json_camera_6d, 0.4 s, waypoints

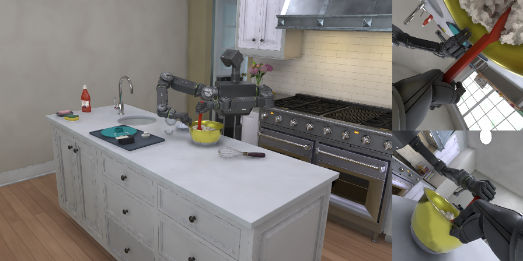R -41 -36 2182, 56 83 4, 76 -50 -42, 0, tips 13 31 104, 19 40 104, 6 43 104, -8 37 47, -18 35 42. L 6 -118 2057, -53 27 -81, 85 12 -51, 0, tips 29 -55 86, 18 -36 53, 4 -34 53, -8 -32 49, -19 -31 46. Base. Camera 711, 2 -96 -29
{"right": {"position": [-0.041, -0.036, 2.182], "rotation": [0.327, -0.267, 0.906, 0.759, -0.498, -0.420], "gripper": 0.000, "thumb": [0.013, 0.031, 0.104], "index": [0.019, 0.040, 0.104], "middle": [0.006, 0.043, 0.104], "ring": [-0.008, 0.037, 0.047], "little": [-0.018, 0.035, 0.042]}, "left": {"position": [0.006, -0.118, 2.057], "rotation": [0.041, 0.954, 0.297, 0.850, 0.123, -0.513], "gripper": 0.000, "thumb": [0.029, -0.055, 0.086], "index": [0.018, -0.036, 0.053], "middle": [0.004, -0.034, 0.053], "ring": [-0.008, -0.032, 0.049], "little": [-0.019, -0.031, 0.046]}, "base": [0.000, 0.000, 0.000]}

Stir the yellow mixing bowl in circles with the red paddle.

{"right": {"position": [-0.040, -0.037, 2.182], "rotation": [0.329, -0.268, 0.906, 0.756, -0.500, -0.422], "gripper": 0.000, "thumb": [0.023, 0.061, 0.087], "index": [0.015, 0.023, 0.094], "middle": [0.003, 0.028, 0.094], "ring": [-0.008, 0.037, 0.047], "little": [-0.018, 0.035, 0.042]}, "left": {"position": [0.090, -0.105, 2.027], "rotation": [0.036, 0.957, 0.289, 0.834, 0.130, -0.537], "gripper": 0.000, "thumb": [0.029, -0.055, 0.086], "index": [0.018, -0.037, 0.053], "middle": [0.005, -0.035, 0.053], "ring": [-0.008, -0.033, 0.048], "little": [-0.020, -0.035, 0.041]}, "base": [0.000, 0.000, 0.000]}
